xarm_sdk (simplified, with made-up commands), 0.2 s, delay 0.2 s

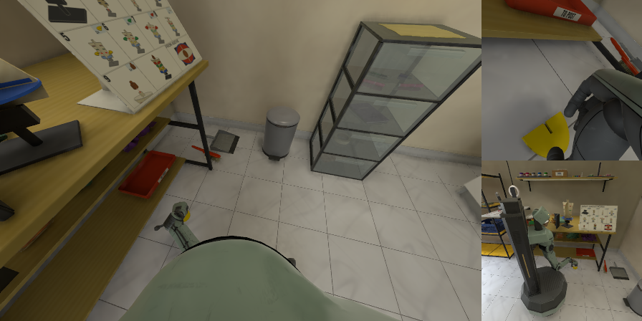R 564 285 48, 2 0 -100, 100 7 2, 32, tips 21 21 132, 21 92 134, 8 53 89, -13 48 80. Base. Head -10 49. Camera 107 -13 1049, 64 -11 -76, -17 -99 0
arm.set_servo_cartesian([563.6, 284.6, 47.8, 178.9, 0.1, 94.1])
arm.set_gripper_position(235)
arm.move_thumb(20.9, 21.4, 132.4)
arm.move_index(21.0, 91.9, 134.4)
arm.move_middle(8.0, 52.7, 89.4)
arm.move_ring(-13.4, 48.4, 79.9)
base.move(0.0, 0.0, 0.0)
head.move(-9.9, 49.2)

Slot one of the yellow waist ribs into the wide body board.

arm.set_servo_cartesian([566.9, 282.5, 44.7, 178.7, -0.3, 107.2])
arm.set_gripper_position(266)
arm.move_thumb(18.0, 19.0, 136.4)
arm.move_index(19.8, 94.7, 137.4)
arm.move_middle(8.0, 52.7, 89.6)
arm.move_ring(-13.4, 48.4, 79.3)
